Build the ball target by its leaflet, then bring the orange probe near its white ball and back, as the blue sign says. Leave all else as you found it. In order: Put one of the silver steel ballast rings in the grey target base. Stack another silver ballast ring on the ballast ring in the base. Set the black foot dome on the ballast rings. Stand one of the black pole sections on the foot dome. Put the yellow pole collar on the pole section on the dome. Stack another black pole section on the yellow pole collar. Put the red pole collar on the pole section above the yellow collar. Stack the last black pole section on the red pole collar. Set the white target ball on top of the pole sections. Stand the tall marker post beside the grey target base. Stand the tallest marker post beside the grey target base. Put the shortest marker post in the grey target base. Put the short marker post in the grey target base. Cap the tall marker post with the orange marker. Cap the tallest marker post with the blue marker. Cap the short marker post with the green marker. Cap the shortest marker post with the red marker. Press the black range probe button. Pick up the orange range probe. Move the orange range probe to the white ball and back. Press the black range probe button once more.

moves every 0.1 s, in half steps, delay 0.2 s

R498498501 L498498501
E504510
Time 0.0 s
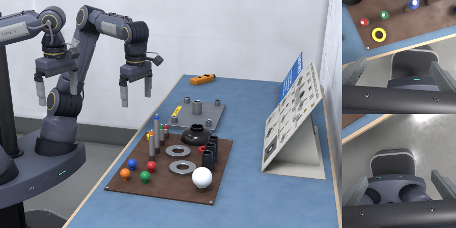C521 R417617581500600500442500419110e341577577 L471636627500600500442500419110e426579691

E513533
R498500501 E522557
E526569
E522558
hold
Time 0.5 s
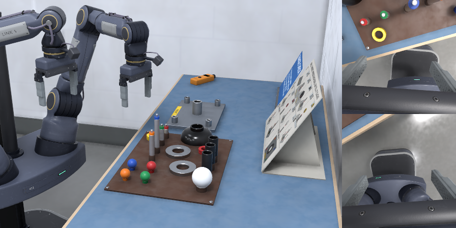C521 R417617581500600500442500419110e341577577 L471636627500600500442500419110e426579691

hold
hold
hold
hold
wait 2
R498496501 L498496501
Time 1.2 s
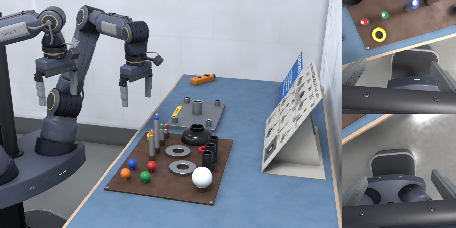C521 R417617581500600500442500419110e341577577 L471636627500600500442500419110e426579691

R498490501e500490500 L498490501e500490500
R498480501e500478500 L498480501e500478500
R498470501e500468500 L498470501e500468500
R498460501e500462500 L498460501e500462500
R499450503e502458499 L498452501e500458500
R499444503e504456501 L498444501e501456497
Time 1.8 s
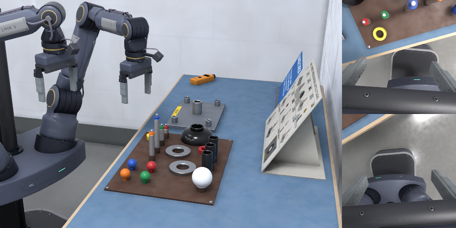C521 R417614581500600500442500419110e341573578 L471632627500600500442500419110e426575691

R498452501e503458501 L498450501e501458497
R498458501e500460500 L498458501e502460499
R498458501e500460500 L498460501e500460500
R498458501e500460500 L498456501e500460500
R498458501e500458500 L498458501e500458500
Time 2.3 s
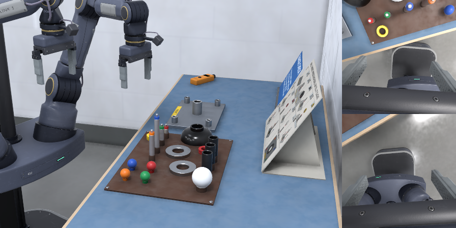C521 R417600581500600500442500419110e342562578 L471618627500600500442500419110e426564691

R498458501e500458500 L499458503e500458500
R498456501e500458500 L498456501e500458500
R498458501e499458498 L498458501e500458500
R498458501e499458498 L498458501e500458500
R498458501e500458500 L498456501e500458500
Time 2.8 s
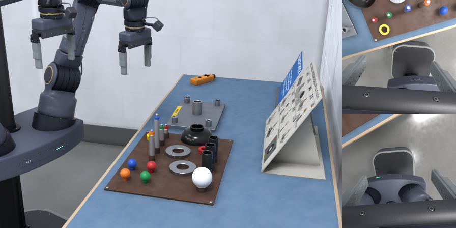C521 R417588581500600500442500419110e342550578 L471607627500600500442500419110e426552691

R496456501e500458500 L498456501e500458500
R496458501e500458500 L498458501e500458500
R498458501e500458500 L498458501e500458500
R498456501e502458499 L498456501e500458500
R498456501e502458499 L498456501e500458500
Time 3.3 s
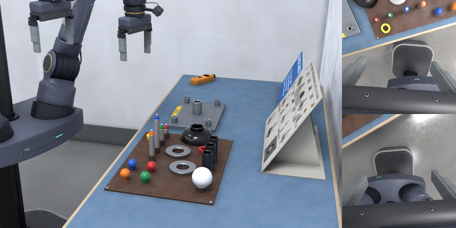C521 R417578581500600500442500419110e342539578 L471597627500600500442500419110e426541691

R498460501e500458500 L498458501e500458500
R499460503e500458500 L498460501e500458500
R499464503e498458501 L498464501e500458500
R498472501e498464501 L498472501e500464500
R498482501e497476499 L498482501e500476500
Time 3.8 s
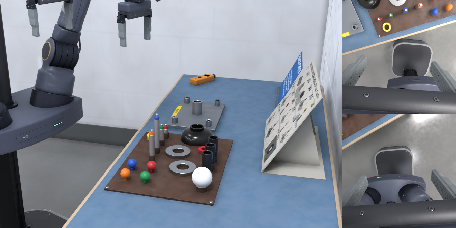C521 R417566581500600500442500419110e342527577 L471584627500600500442500419110e426529691

hold
hold
hold
B504498505
B514493516
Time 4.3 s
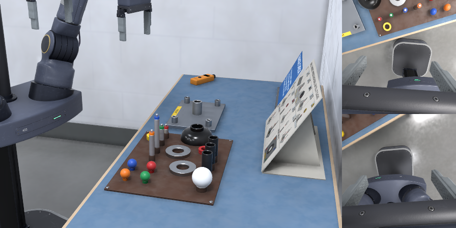C521 R417562581500600500442500419110e341522577 L471581627500600500442500419110e426524691

B528488530
B540483543
B547480551
B554477559
B556477561
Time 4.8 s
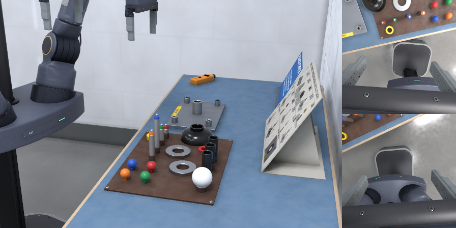C521 R429562576500600500448500414110e353522567 L479581626500600500448500414110e429524686

B556477562
B550480554
B542483545
B533486536
B519491522
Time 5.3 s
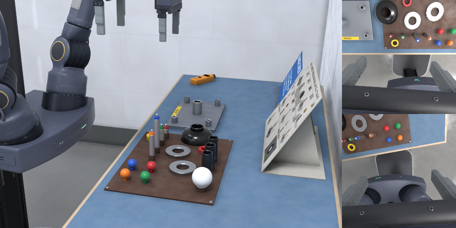C521 R462562568500600500468500405110e390522543 L500581628499600500468500405110e437524676

hold
hold
R492498492 L496512500500500500496 B500500500
R496500474 L502530492500502500500
R493502449 L505556482500504500500
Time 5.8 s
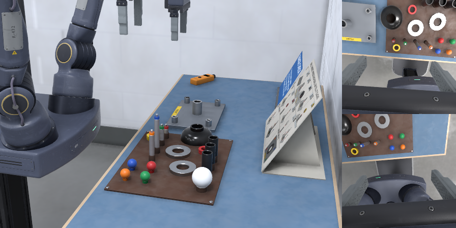C521 R472562567500600500476500403110e403522537 L506580630500600500476500403110e440524673

R484500437 L501576478500508500506
R476498428 L497594476500516500500
R478498427 L498602472500522498500
R480498427 L498604472500528498500
R480498427 L498602474498532500500
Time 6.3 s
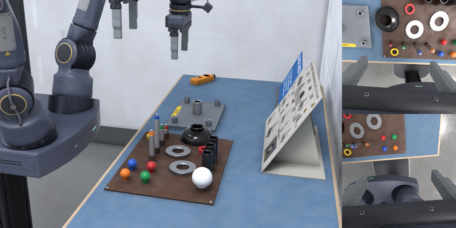C521 R470562554500600500476500403110e396523533 L507598626499600500469500405106e444525671

R480498427 L498602474498532500500
R479498425 L498606470500534498500
R479498425 L498604468500534498500
R479498425 L498604470498532500500
R480498427 L498604472498528500500
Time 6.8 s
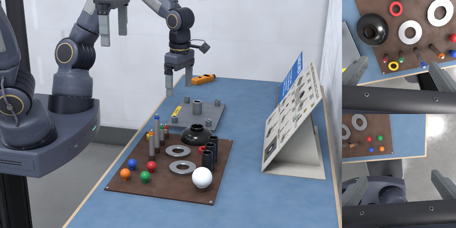C521 R465562536500600500476500403110e389523531 L506623619499600500446500416106e456529664

R480498427 L498604474500524498500
R478498427 L495598476500518498500
R478498427 L493586480498512500500
R480498429 L495562488498508500500
R482500435 L498536494
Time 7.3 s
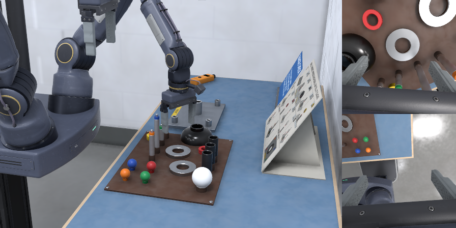C521 R459562513500600501476500403110e385524530 L506655610500600500425500434106e472540653

R485500451 L498516498
R488498467
R495498486
hold
R498498502
